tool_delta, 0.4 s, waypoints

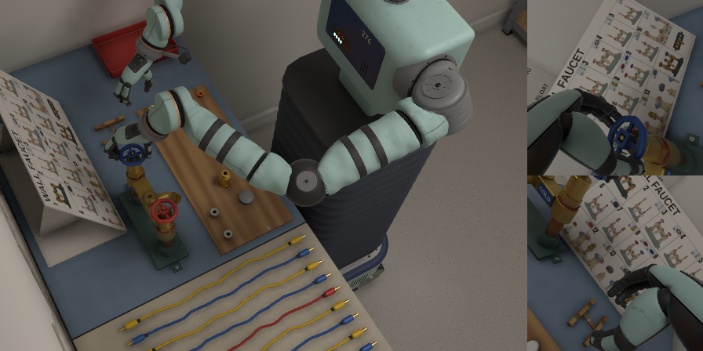R -180 1312 989, 0 100 -1, -76 -1 -65, 45, tips 12 10 104, 21 68 105, 5 68 105. L -168 1248 782, 0 100 -3, 100 0 4, 51, tips 13 -6 105, 20 -68 105, 5 -70 105. Base. Camera 1458, 8 86 51, 100 -9 0

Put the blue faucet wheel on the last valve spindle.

R500500500500500500501t500499500m500500500 L500500507500500488485t501485499i499511499m500504499 B500500500
